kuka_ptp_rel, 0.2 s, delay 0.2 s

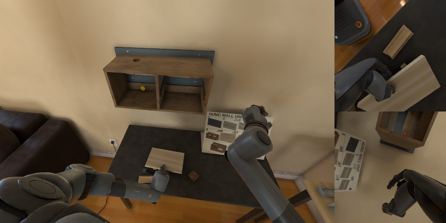R joints 22 26 -38 108 -36 -66 -3, 641 -163 496, 64 -70 -32, 76 62 17, 24, tips 17 18 123, 26 74 125, 6 44 75, -13 40 66. L joints 20 36 -79 73 -7 -45 -77, 499 218 40, 91 19 -37, 37 7 93, 7, tips 16 -34 122, 24 -57 123, 6 -57 123, -13 -40 59. Torso joints 761. Base. Head 23 42. Camera 127 33 884, 69 30 -66, 40 -92 0

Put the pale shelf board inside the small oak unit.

L: PTP_REL {A1 -1.78, A2 -1.39, A3 0.01, A4 -3.68, A5 -12.58, A6 -1.15, A7 9.17}
L: GRIP(0.0)
